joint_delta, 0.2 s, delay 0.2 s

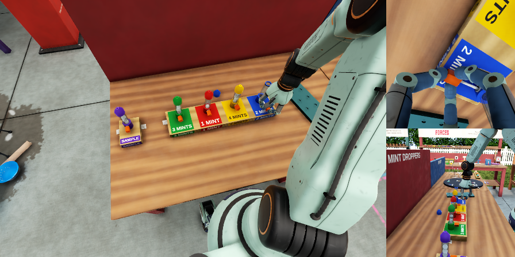R joints 31 27 116 10 29 -40, 372 -229 64, 4 0 -100, 100 1 4, 13, tips 0 -13 146, 13 8 146, -14 8 146. Torso joints 292. Base. Head -14 62. Camera 34 195 685, 45 -11 -88, -24 -97 0

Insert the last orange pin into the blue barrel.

R494508482495509511487t500510495i487492492m513493493 B500500500 E501500
